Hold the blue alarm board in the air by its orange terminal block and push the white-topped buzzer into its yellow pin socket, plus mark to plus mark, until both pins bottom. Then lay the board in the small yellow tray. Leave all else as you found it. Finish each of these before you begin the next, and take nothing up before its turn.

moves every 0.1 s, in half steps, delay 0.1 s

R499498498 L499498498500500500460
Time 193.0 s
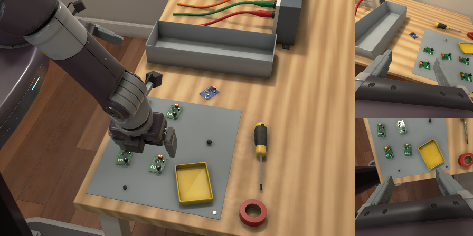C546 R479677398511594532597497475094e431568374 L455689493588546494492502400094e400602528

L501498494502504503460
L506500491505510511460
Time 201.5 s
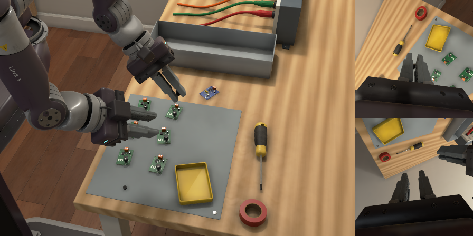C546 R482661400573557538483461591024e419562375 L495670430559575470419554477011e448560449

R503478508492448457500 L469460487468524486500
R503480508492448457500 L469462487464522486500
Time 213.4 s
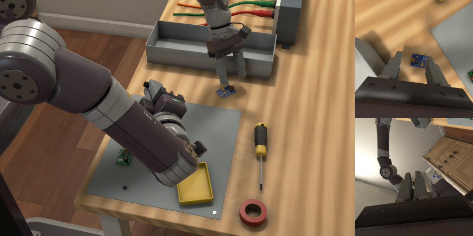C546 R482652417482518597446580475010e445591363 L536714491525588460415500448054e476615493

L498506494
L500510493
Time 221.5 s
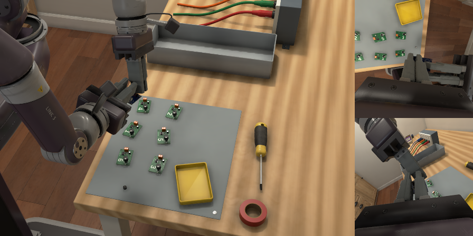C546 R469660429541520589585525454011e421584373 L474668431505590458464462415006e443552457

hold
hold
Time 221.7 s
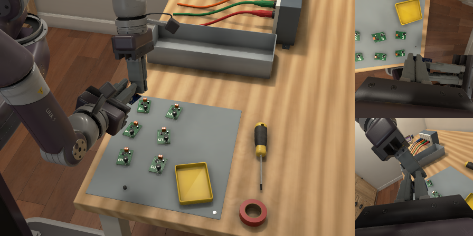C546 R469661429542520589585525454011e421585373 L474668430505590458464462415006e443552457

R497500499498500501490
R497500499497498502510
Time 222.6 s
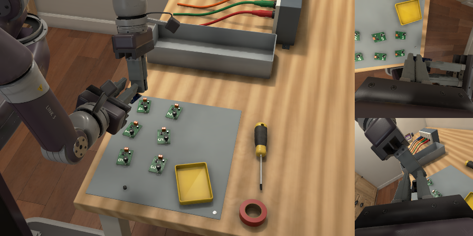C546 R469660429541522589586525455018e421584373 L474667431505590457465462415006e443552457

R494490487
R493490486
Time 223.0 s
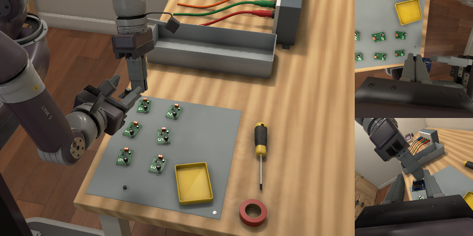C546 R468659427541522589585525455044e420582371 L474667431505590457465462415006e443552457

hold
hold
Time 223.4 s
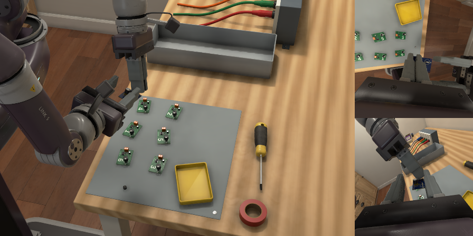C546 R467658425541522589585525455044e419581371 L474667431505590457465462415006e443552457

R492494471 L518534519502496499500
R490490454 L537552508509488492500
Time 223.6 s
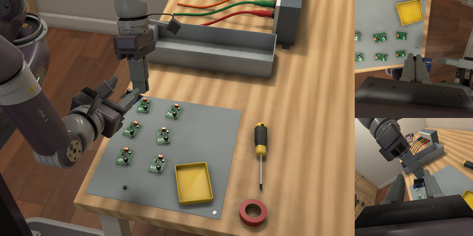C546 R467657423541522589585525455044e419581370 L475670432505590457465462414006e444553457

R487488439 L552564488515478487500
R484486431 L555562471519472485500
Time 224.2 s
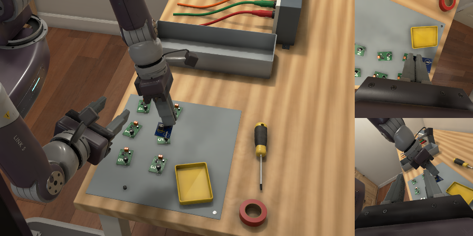C546 R463654404541522589585525454044e415578359 L492689424527594478485481403006e450570446

R491494470 L531540461511478485500
R494494470 L530542462511480485500
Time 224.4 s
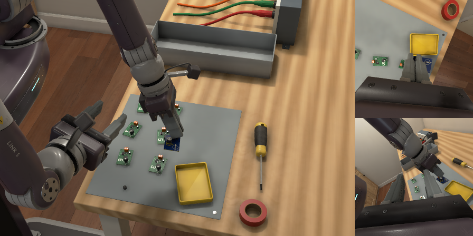C546 R462653401541522589585525454044e415577357 L495694420533593485493487401006e447578442

R492494471 L528546463509482484500
R492494474e499498491 L525554466507484485500e489582471
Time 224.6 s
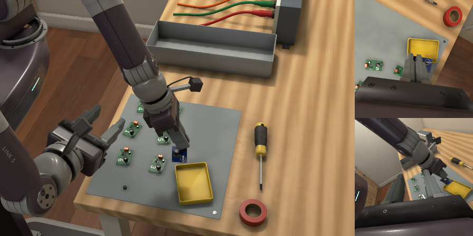C546 R462653397541522589585525454044e414577355 L499700415539592492500491400006e443587439

R493494476 L520558469505486487500
R496494481 L514552478505490489500
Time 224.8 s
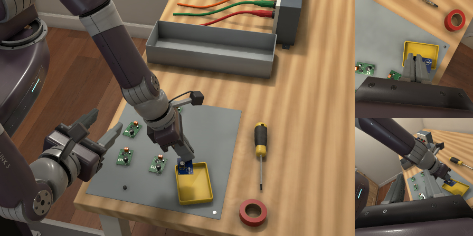C546 R461653395541522589585525454044e413576353 L501704413542591495504493400006e442596436

R496496488 L506536488e507538483
L502518496499498496500
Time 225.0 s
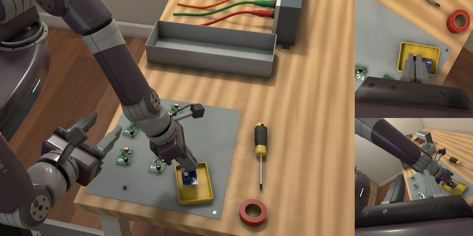C546 R461652392541522589585525454044e413576352 L503712410545589500508496400006e442603434

hold
hold
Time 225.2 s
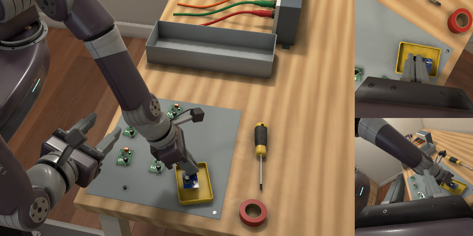C546 R461652392541522589585525455044e413576351 L503713410546589500509495400006e443605432

hold
R498498501
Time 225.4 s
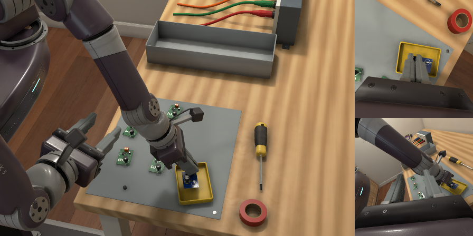C546 R460652392541522589585525455044e413576351 L503713410547588500509495400006e443606432

hold
L498500501
R499498503
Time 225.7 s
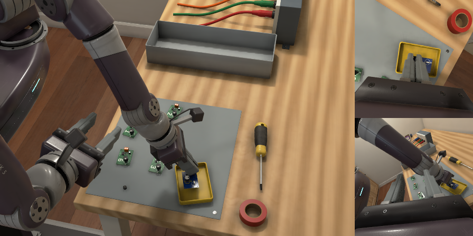C546 R461652392541522589585525455044e413576351 L503713410547588500509495400006e443606432

hold
hold
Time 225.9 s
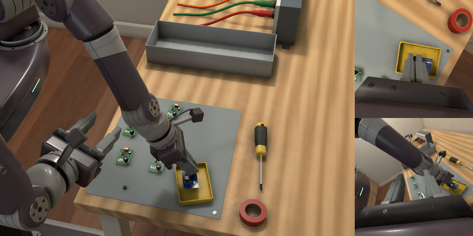C546 R461652392541522589585525455044e413576351 L503714410547588500509495400006e443606432

hold
L501500502
L503502501
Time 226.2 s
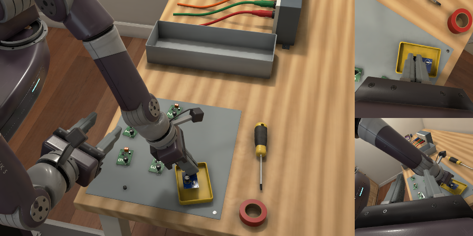C546 R461652392541522589585525455044e413576352 L503714410547588500509495400006e443606432

L502502499
L502504499e510502493
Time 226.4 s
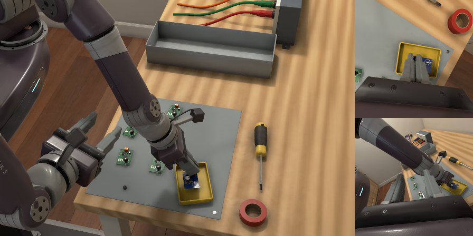C546 R461652392541522589585525455044e413576352 L504714410547588500509495400006e444606432

R497498502 L503506498e513502491
L505506497e513504494
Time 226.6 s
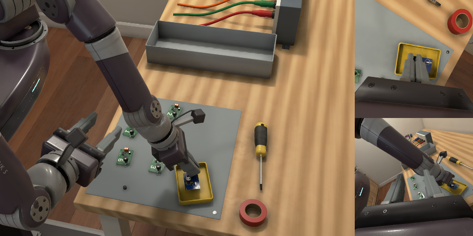C546 R461652392541522589585525455044e413576351 L504715409547589500509495400006e444606432

L503508498
L500508500
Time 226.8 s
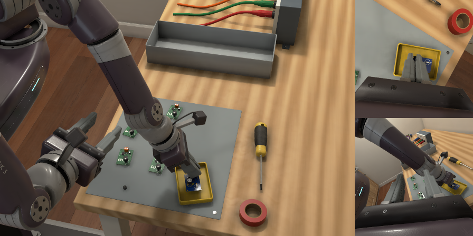C546 R461652392541522589585525455044e413576351 L505715409547589500509495400006e446607431

L500508500498500501500
L498508501
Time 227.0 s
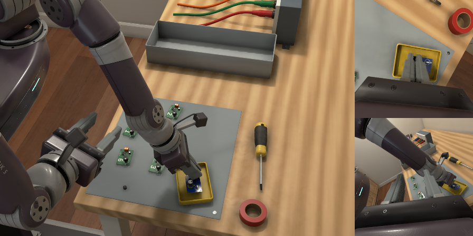C546 R461652392541522589585525455044e413576351 L505716409546589500509495400006e446608430

L500508500500500500500
L498508501
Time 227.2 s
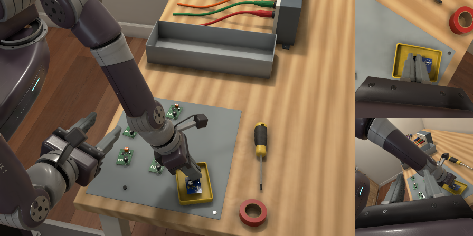C546 R461652392541522589585525455044e413576351 L505718409546589499509495401006e447609430

L498508501
L498508501
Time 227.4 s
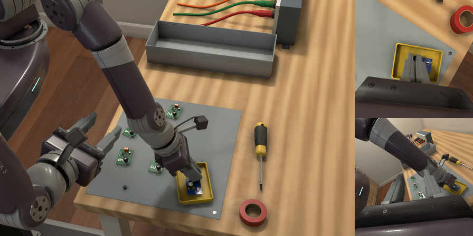C546 R461652392541522589585525455044e413576351 L505719408546589500509495401006e447610430

L498498501
hold
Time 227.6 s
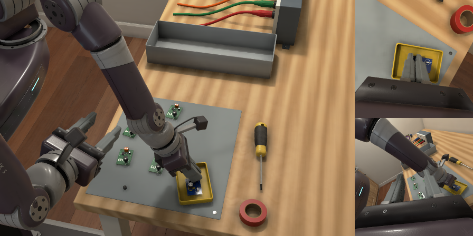C546 R460652392541522589586525455044e413576351 L505719409546589500509495401006e447610430

hold
hold
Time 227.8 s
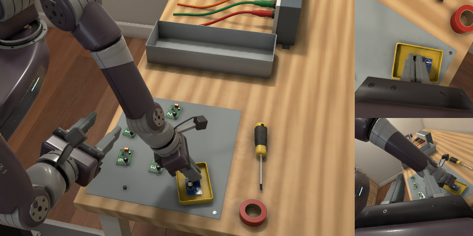C546 R461652392541522589585525455044e413576351 L505719409546589499509495401006e447610430

hold
hold
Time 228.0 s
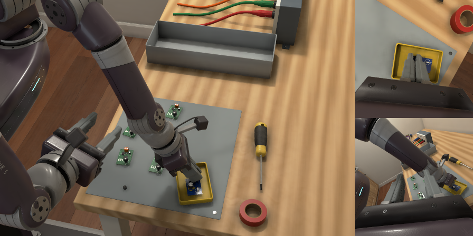C546 R461652392541522589585525455044e413576351 L505719408546589500509495401006e447610430

L498498501500500500510
L498498501500500500507
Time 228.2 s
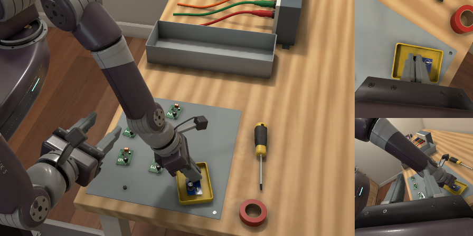C546 R461652392541522589585525455044e413576351 L505719409546589500509495401006e447610430

hold
hold
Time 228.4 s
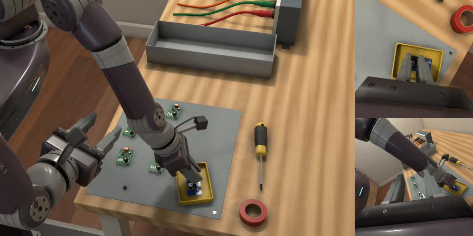C546 R461652392541522589585525455044e413576351 L505719409546589500509495401013e447610430

L498496501
L498488501
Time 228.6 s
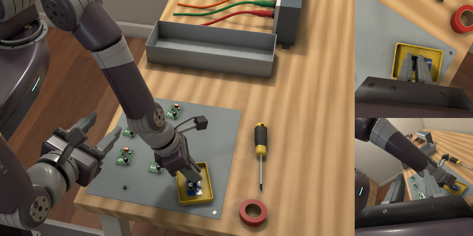C546 R461652392541522589585525455044e413576351 L505719409546589500509495401013e447610430

L496480501
Re498500501 L496472501e502470496
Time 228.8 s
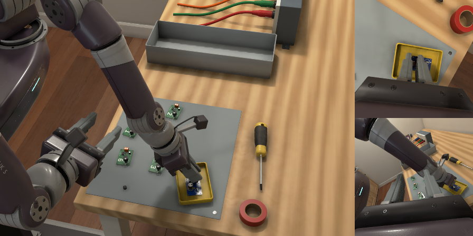C546 R461652392541522589585525455044e413576351 L505718409546589500509495401013e447609430

L491456501
L484434501
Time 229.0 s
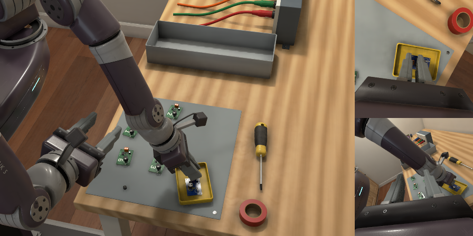C546 R461652392541522589586525455044e413576352 L505715408546589499509495400013e447606430

L480416502500500500531
L477406502
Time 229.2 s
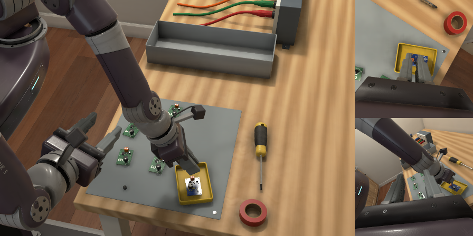C546 R461652392540522589586525455044e413576351 L504710409546589499509495401013e445599431

L477414502
L481434501
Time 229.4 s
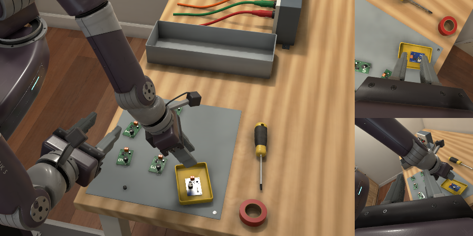C546 R461652392540522589586525455044e413576351 L501698409547588499509494401044e442590432

L488458501
L496480501
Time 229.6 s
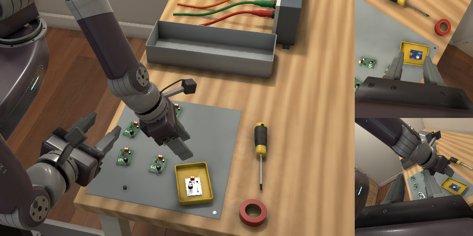C546 R460652392541522589586525455044e413576351 L499692409547588499508494401044e440583433

hold
hold
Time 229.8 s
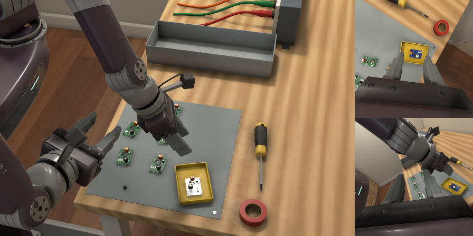C546 R461652392541522589586525455044e413576352 L498688409546589499509495401044e439580433

hold
hold
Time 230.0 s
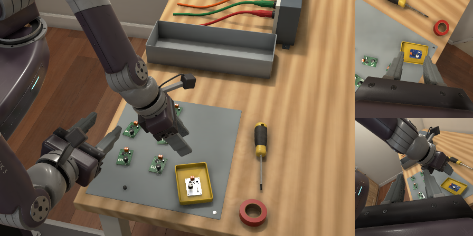C546 R461652392541522589585525455044e413576352 L498688409546589499509495401044e440580433

hold
hold
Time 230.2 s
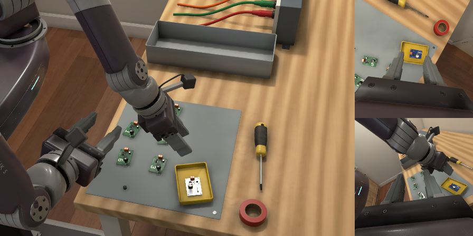C546 R461652392541522589585525455044e413576352 L498688409546589499509495401044e440580433

hold
hold
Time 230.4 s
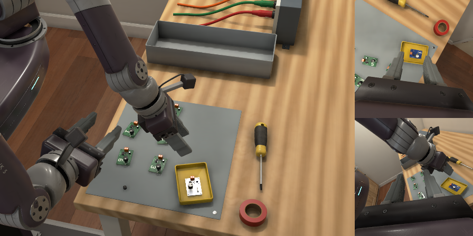C546 R461652392541522589585525455044e413576352 L498688409546589499509495401044e440580433

hold
hold
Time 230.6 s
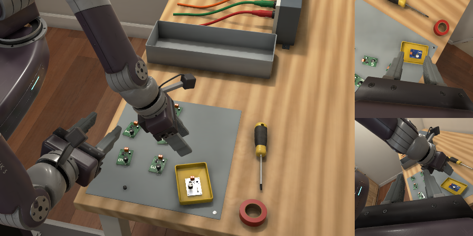C546 R461652392541522589585525455044e413576352 L498688409546589499509495401044e440580433

done
